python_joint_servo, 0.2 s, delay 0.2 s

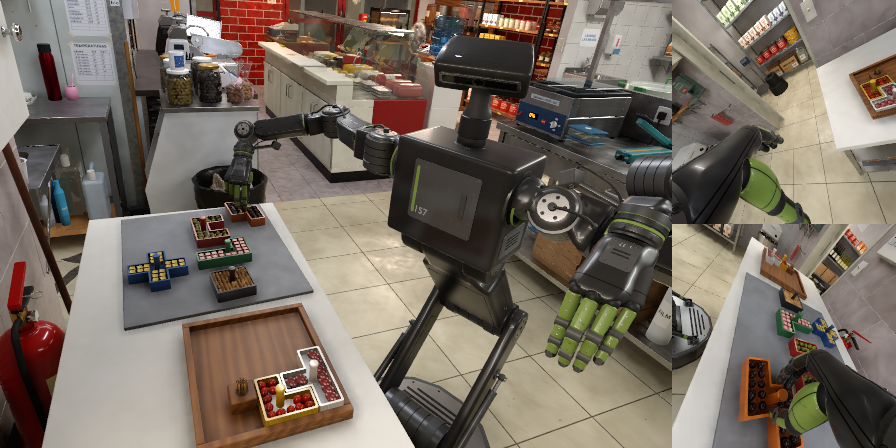R joints 91 117 -104 72 131 -77 -93, 171 -649 66, 0 0 -100, 77 64 0, 30, tips 15 24 125, 24 69 126, 6 69 125, -10 40 66, -21 39 60. L joints 32 85 12 128 90 -98 37, 342 361 306, 0 0 -100, -100 0 0, 96, tips 15 12 123, 21 -106 124, 4 -106 125, -13 -107 122, -28 -104 102. Torso joints 392. Base. Camera 909 440 684, -65 -60 -46, -70 71 7
right.servo_j([1.594, 2.042, -1.812, 1.260, 2.290, -1.353, -1.627])
right.gripper.move(0.030)
right.move_thumb(0.015, 0.024, 0.125)
right.move_index(0.024, 0.069, 0.126)
right.move_middle(0.006, 0.069, 0.125)
right.move_ring(-0.010, 0.040, 0.066)
right.move_little(-0.021, 0.039, 0.060)
left.servo_j([0.550, 1.487, 0.207, 2.229, 1.574, -1.710, 0.647])
left.gripper.move(0.096)
left.move_thumb(0.015, 0.012, 0.123)
left.move_index(0.021, -0.106, 0.124)
left.move_middle(0.004, -0.106, 0.125)
left.move_ring(-0.013, -0.107, 0.122)
left.move_little(-0.028, -0.104, 0.102)
torso.move(0.392)
base.move(0.000, 0.000, 0.000)

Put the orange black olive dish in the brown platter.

right.servo_j([1.600, 2.039, -1.828, 1.257, 2.294, -1.343, -1.636])
right.gripper.move(0.022)
right.move_thumb(0.015, 0.030, 0.125)
right.move_index(0.024, 0.063, 0.126)
right.move_middle(0.006, 0.064, 0.125)
